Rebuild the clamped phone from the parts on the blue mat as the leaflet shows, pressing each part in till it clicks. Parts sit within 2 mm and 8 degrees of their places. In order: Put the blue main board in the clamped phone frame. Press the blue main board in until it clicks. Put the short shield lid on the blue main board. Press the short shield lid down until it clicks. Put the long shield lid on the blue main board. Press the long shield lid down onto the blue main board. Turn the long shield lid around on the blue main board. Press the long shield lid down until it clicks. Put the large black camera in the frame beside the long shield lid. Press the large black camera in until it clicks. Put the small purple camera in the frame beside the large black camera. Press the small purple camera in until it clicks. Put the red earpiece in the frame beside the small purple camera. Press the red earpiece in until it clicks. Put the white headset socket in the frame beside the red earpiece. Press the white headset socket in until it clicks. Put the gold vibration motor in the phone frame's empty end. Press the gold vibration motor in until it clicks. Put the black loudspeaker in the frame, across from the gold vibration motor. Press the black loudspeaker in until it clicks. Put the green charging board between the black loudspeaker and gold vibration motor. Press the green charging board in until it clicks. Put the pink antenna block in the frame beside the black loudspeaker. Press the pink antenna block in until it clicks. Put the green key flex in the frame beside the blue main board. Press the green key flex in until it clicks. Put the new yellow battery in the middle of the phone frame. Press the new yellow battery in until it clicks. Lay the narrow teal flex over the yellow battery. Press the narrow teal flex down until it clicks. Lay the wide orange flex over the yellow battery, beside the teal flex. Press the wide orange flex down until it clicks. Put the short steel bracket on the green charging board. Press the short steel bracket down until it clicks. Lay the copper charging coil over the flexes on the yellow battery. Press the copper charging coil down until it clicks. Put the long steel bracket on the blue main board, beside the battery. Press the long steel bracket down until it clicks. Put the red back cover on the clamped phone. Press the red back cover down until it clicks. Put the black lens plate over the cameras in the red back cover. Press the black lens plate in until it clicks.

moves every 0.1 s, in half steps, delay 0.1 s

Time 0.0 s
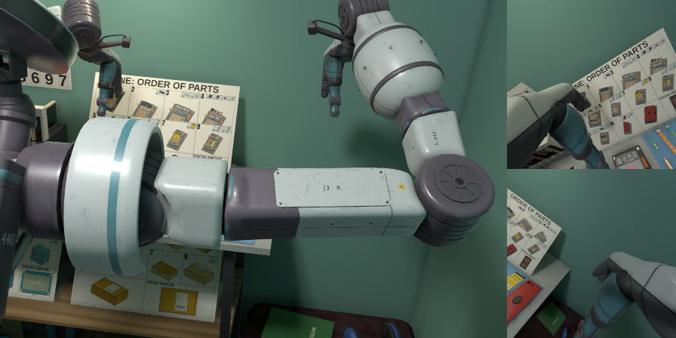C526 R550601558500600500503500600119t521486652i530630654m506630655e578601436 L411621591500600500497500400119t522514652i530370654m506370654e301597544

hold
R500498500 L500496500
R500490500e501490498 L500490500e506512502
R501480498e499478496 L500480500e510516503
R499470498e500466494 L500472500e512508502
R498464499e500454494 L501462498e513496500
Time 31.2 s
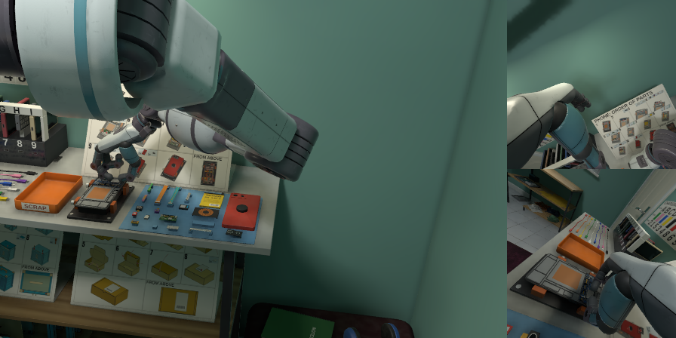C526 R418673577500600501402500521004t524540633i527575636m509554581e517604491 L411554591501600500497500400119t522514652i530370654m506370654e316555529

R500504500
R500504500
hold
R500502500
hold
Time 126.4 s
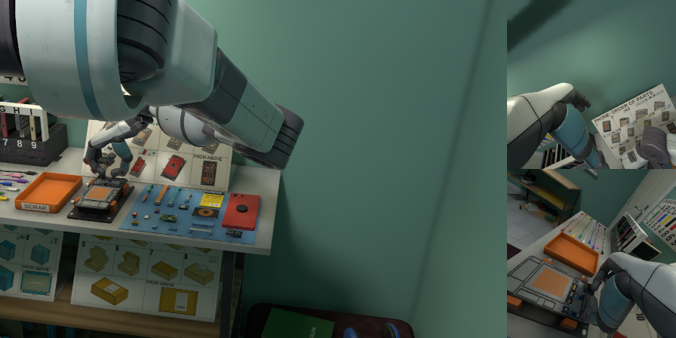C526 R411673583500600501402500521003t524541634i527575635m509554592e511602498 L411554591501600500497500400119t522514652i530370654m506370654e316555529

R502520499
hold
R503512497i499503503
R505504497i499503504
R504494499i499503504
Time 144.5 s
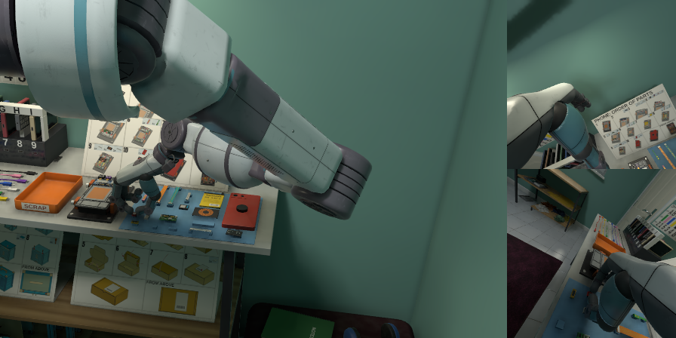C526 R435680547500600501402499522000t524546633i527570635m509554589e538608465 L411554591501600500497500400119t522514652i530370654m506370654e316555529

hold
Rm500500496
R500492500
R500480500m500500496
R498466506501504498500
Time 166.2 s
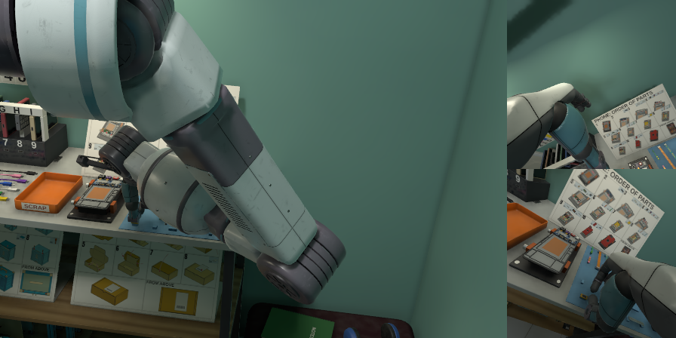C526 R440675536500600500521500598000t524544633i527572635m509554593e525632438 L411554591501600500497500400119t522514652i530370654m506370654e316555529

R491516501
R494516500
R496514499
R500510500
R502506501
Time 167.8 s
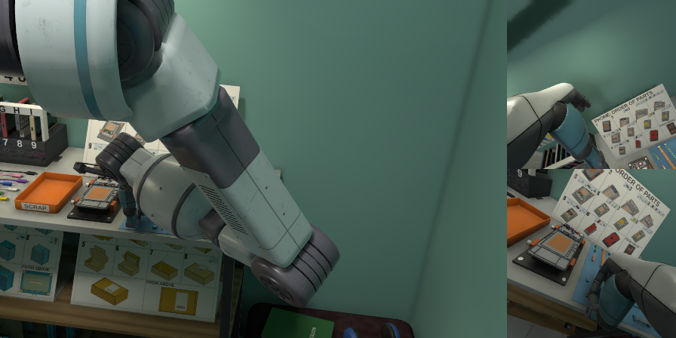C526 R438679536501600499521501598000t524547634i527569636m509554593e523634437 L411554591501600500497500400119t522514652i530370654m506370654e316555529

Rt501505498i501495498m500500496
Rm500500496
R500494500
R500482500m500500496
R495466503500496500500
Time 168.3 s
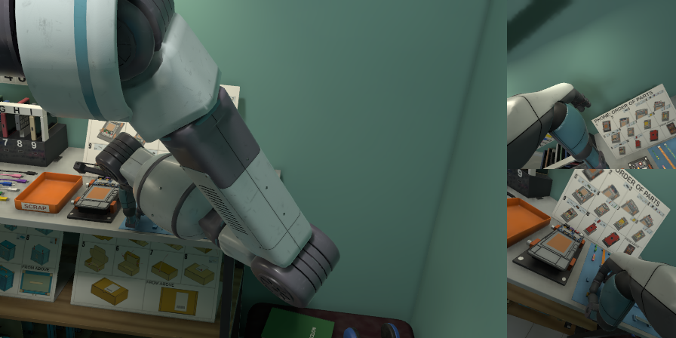C526 R438678536501600499521501598000t524546634i528569636m509554586e523634438 L411554591501600500497500400119t522514652i530370654m506370654e316555529

R486454504500490500500m500500496
R467458511500472500500e514480538
R448474520500444500500m500501497
R436486524499424502500
R436496524499416502500
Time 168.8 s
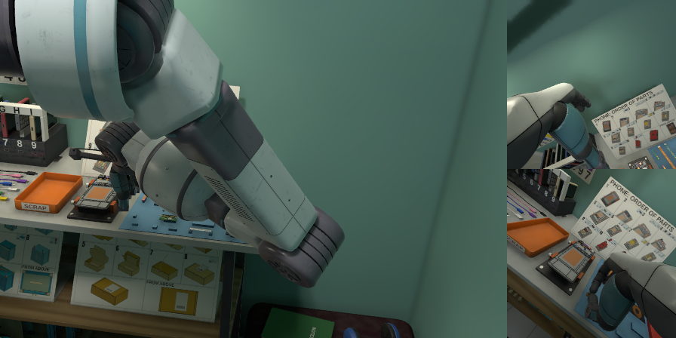C526 R428669539502600500483500599000t524546634i528569636m509555581e527627448 L411554591500600500497500400119t522514652i530370654m506370654e316555529

R441498524499414504500
R443498522499412504500
R441498522499412504500
R437500521499414504500
R437502523499422504500
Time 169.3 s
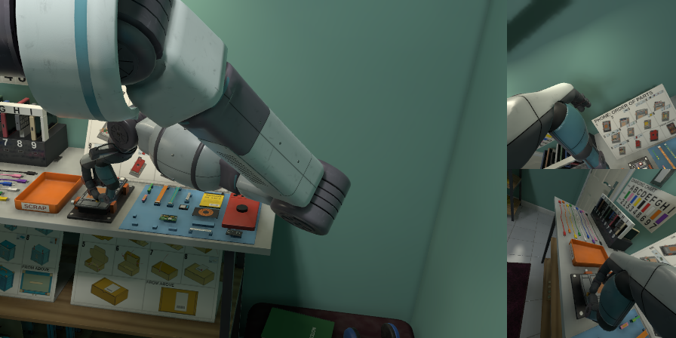C526 R414669544502600501422501562000t524546634i528569636m509555581e530616465 L411554591500600500497500400119t522514652i530370654m506370654e316555529

R441506522497434503500
R454510515497452503500
R470516510497474503500
R484516504499488502500
hold
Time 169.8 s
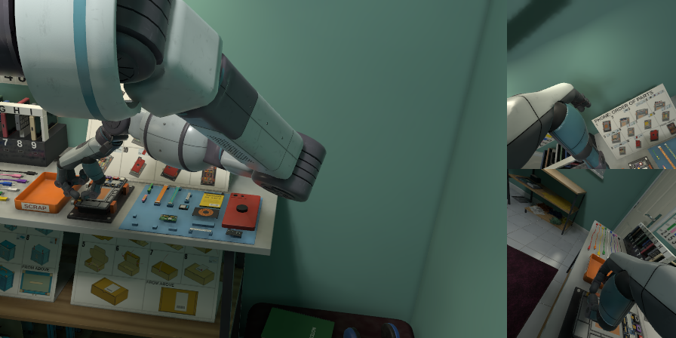C526 R402673549501600501402500522000t524546634i528569636m509555581e521610482 L411554592500600500497500400119t522514652i530370654m506370654e316555529

hold
hold
hold
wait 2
R500502500498502501500
R499504502498504501500
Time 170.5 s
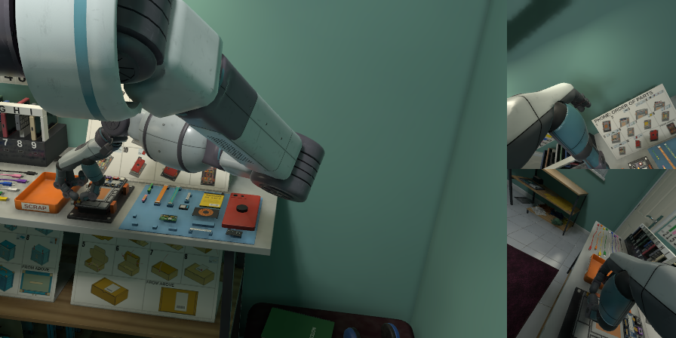C526 R401673549500600501402500521000t524547634i528569636m509555581e520611482 L411554591501600500497500400119t522514652i530370654m506370654e316555529

hold
R498504499
hold
hold
hold
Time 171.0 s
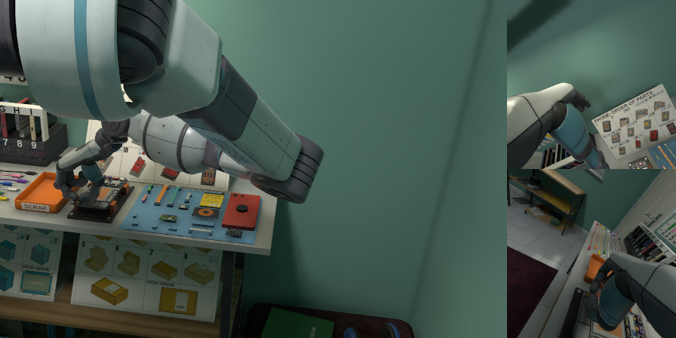C526 R401673549500600500403500522000t524546634i528569636m509555581e520611482 L411554591501600500497500400119t522514652i530370654m506370654e316555529

Rt500502499i500498499
Rt500501500i500499500
Rt500499500i500501500
Rt500499500
Rt500498500i500502500
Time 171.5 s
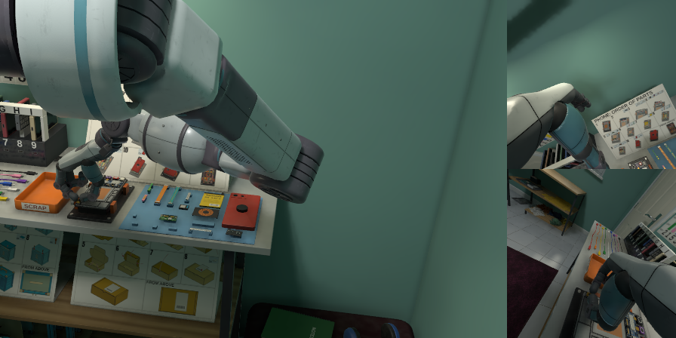C526 R401673549500600500403500522000t524546634i528569636m509555581e520611482 L411554591501600500497500400119t522514652i530370654m506370654e316555529

Rt500498500i500502500
Rt500498500
Rt500500499m500499505
Rm500500507
Ri499500499m500500508
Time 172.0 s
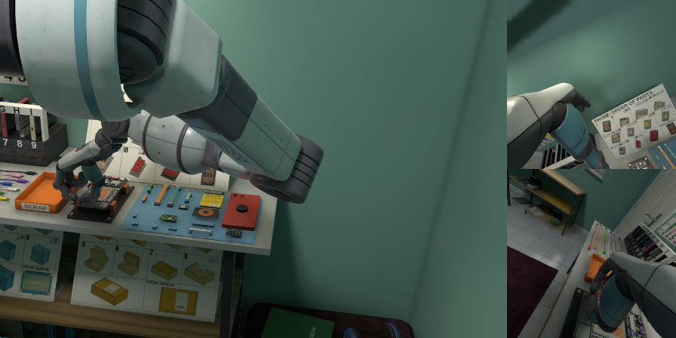C526 R401674549500600500403500522000t524544634i528571636m509555582e520611482 L411554591501600500497500400119t522514652i530370654m506370654e316555529

Rt500501500m500500507
R500498500
R500494500
R502490501m500500502
R504490499
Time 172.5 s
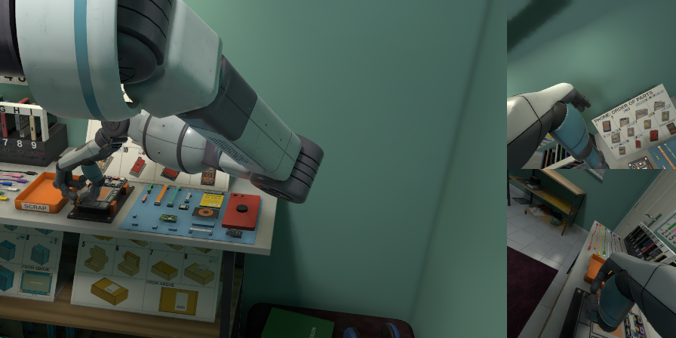C526 R401673549500600500403500522000t524545633i527571635m509554592e520611482 L411554591501600500497500400119t522514652i530370654m506370654e316555529

R511494499499500498500
R517498499499500496500
R519500499499500496500e512486502
R515502498e510490503
R508506500
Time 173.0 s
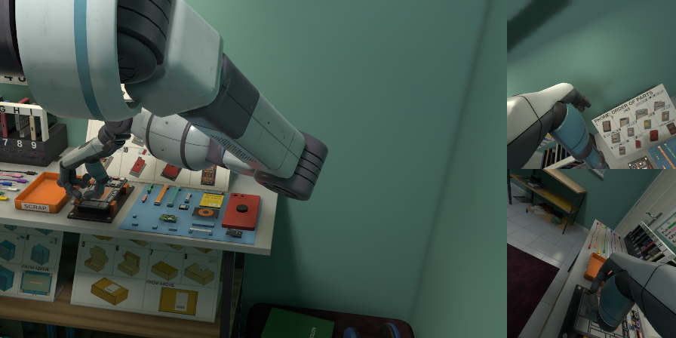C526 R405672548502600499403502522000t524545633i527571635m509554593e523608483 L411554591501600500497500400119t522514652i530370654m506370654e316555529

R502514499
R499512502
R499514502i500501501
R502520501
R502520499
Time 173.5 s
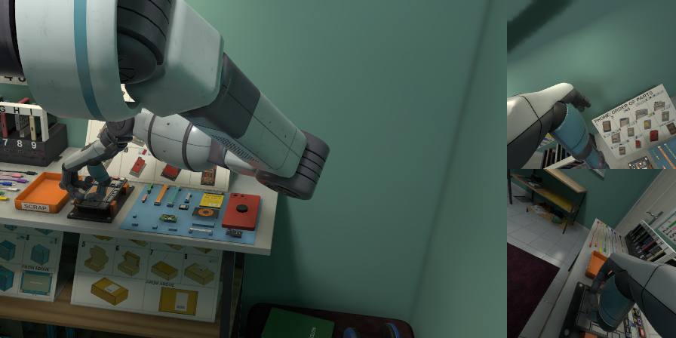C526 R405674548502600500403502522000t524545633i528569633m509554593e522609482 L411554591501600500497500400119t522514652i530370654m506370654e316555529

Ri499504504
R504512499
R504504499499500496500i498505506
R504494499501500498500i498506506
R504484501
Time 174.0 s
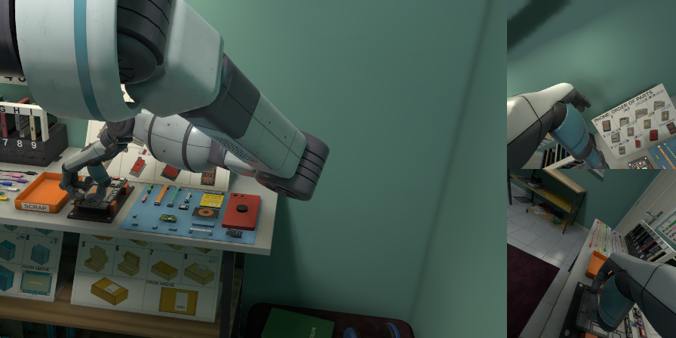C526 R405674548502600499403502523000t524545634i528569634m509554593e522609482 L411554591501600500497500400119t522514652i530370654m506370654e316555529

R503480505501500502500
R501480511501500504500i500500499
R502488507i500498498
R501496502i501497498
hold
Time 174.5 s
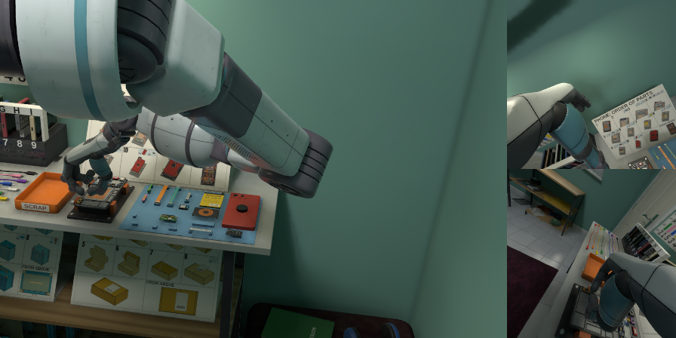C526 R406669550500600500403500523000t524545634i527573637m509554593e524608482 L411554591501600500497500400119t522514652i530370654m506370654e316555529

Ri500499499
R500500500
hold
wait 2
R510500503502496501500t500497500i499503500
R522500504502492501500t500493500i499507500
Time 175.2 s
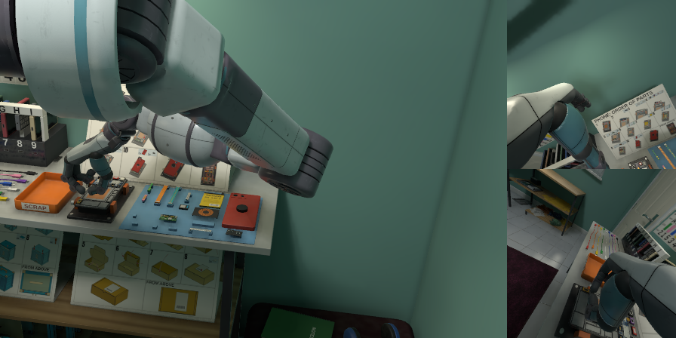C526 R406669550500600500402500522000t524545634i527572636m509554593e524608482 L411554591501600500497500400119t522514652i530370654m506370654e316555529

R537500509500484500500t500493500
R547502510498478499500
R559502514498468499500
R568502517500456500500
R580500520500444500500
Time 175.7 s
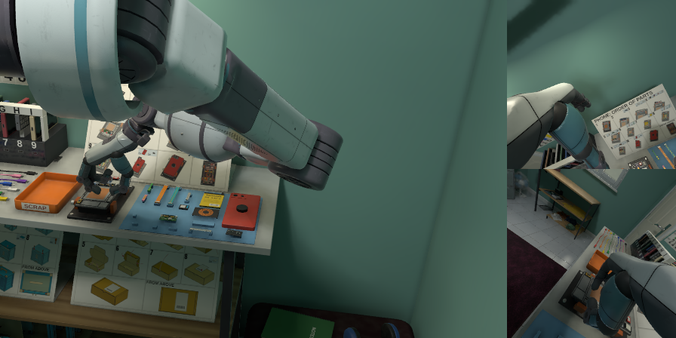C526 R418669552500600501400500500008t524538633i526578636m509554593e528604482 L411554591501600500497500400119t522514652i530370654m506370654e316555529

R588500520498434499500
R593500524499428498500
R594500522499426498500
R592498522499430498500e483466541
R588500519499436498500e485466537
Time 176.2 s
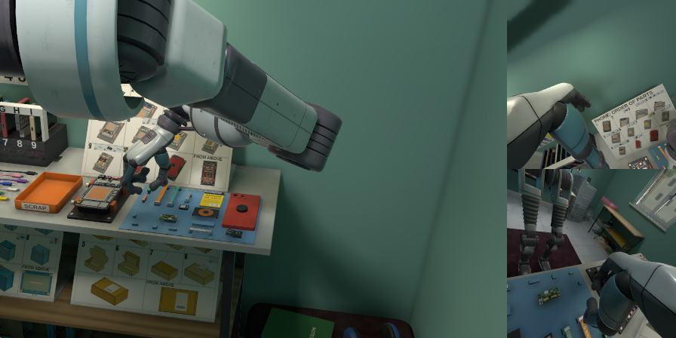C526 R443670558498600502419500441008t524538634i526578636m509554593e527597489 L411554591500600500497500400119t522514652i530370654m506370654e316555529

R582502519499448496500
R569510515497460495500
R551520511499474496500
R536528507499484498500
R520530504
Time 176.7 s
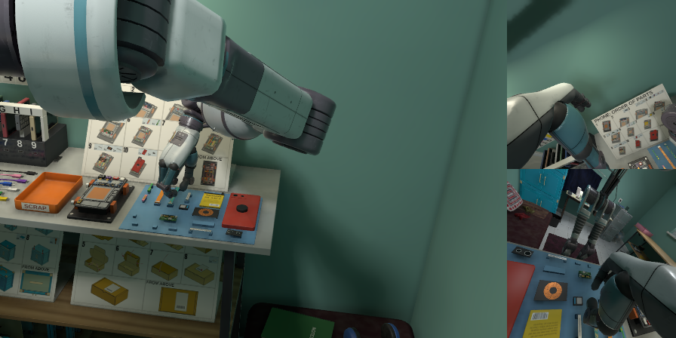C526 R462673562498600501448500414008t524538634i526578636m509554593e524592495 L411554591500600500497500400119t522514652i530370654m506370654e316555529

R506524502
hold
R500504500501500498500
hold
hold
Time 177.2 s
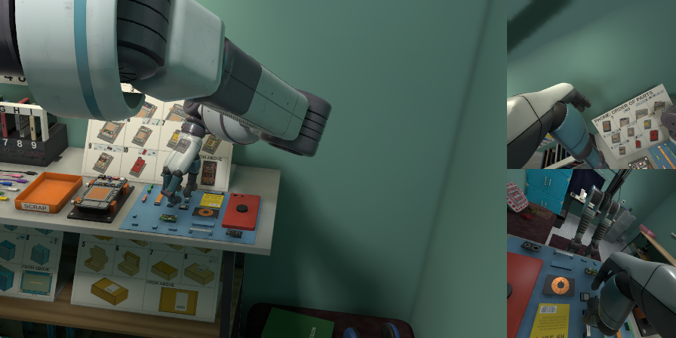C526 R463677563499600501449500414008t524538634i526578636m509554593e523593495 L411554591501600500497500400119t522514652i530370654m506370654e316555529

hold
R505506497
R507514496501500498500
R507518496
R503516497
R502512499
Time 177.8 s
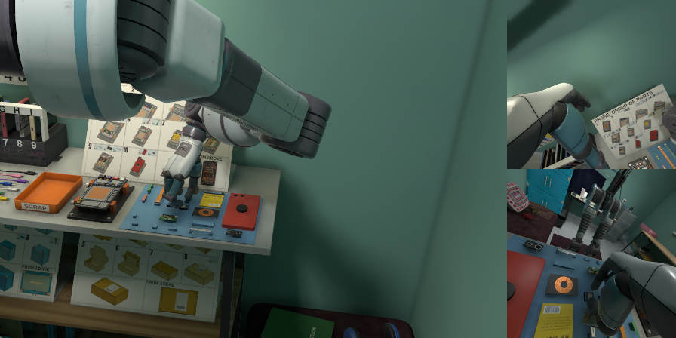C526 R464679562500600501449501414008t524538634i526578636m509554593e523594494 L411554591501600500497500400119t522514652i530370654m506370654e316555529

R500510500
R499508502
hold
R500504500i500501500
Rt500499500
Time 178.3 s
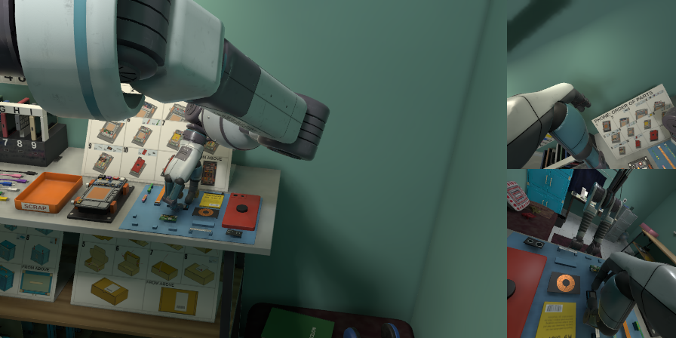C526 R464681562500600501449501414008t524538633i526578635m509554593e522595494 L411554591501600500497500400119t522514652i530370654m506370654e316555529

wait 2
Rt500502500i500499500
Rt500505500i500496500
hold
Ri501496500
Rt500502500i501496500
